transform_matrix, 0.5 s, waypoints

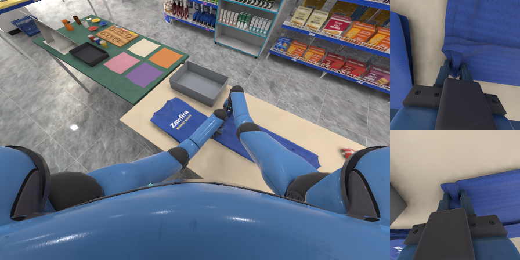R 652 -243 17, 1 0 -100, -56 -83 -1, 28. L 484 -131 17, 0 0 -100, -55 -83 0, 28. Base. Head 0 62. Camera 93 1 811, 47 0 -88, 0 -100 0
right matrix: 0.830 -0.558 0.005 0.652 -0.558 -0.830 0.003 -0.243 0.003 -0.005 -1.000 0.017; gripper: 0.028
left matrix: 0.834 -0.552 0.004 0.484 -0.552 -0.834 0.000 -0.131 0.003 -0.003 -1.000 0.017; gripper: 0.028
base: 0.000 0.000 0.000
head: 0.002 1.083

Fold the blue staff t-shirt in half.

right matrix: 0.830 -0.558 0.004 0.649 -0.558 -0.830 -0.003 -0.248 0.005 0.000 -1.000 0.014; gripper: 0.022
left matrix: 0.831 -0.556 0.005 0.481 -0.556 -0.831 0.001 -0.135 0.003 -0.004 -1.000 0.014; gripper: 0.023
